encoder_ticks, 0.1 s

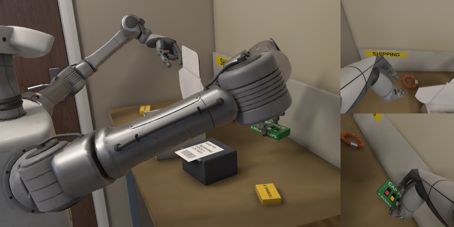R joints 103 53 -88 85 -102 58 -136, 728 -100 97, 11 -8 -99, 96 27 9, 33, tips 13 15 134, 16 81 135, 7 48 68, -11 47 60. L joints 61 72 -22 63 -78 78 -163, 700 402 225, 1 -61 -79, -100 -2 0, 18, tips 15 -27 134, 17 -75 135, 7 -47 80, -11 -43 71. Torso joints 548. Base. Camera 14 -867 506, 43 84 -32, 87 -48 -9
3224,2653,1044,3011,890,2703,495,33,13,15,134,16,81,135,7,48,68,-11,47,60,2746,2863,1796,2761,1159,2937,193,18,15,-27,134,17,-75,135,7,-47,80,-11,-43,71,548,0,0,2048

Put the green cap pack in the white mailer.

3243,2730,1048,3128,889,2738,559,18,12,26,133,17,71,134,7,48,68,-11,47,60,2746,2863,1796,2761,1158,2937,193,18,15,-27,134,17,-74,135,7,-47,80,-11,-43,71,548,0,0,2048
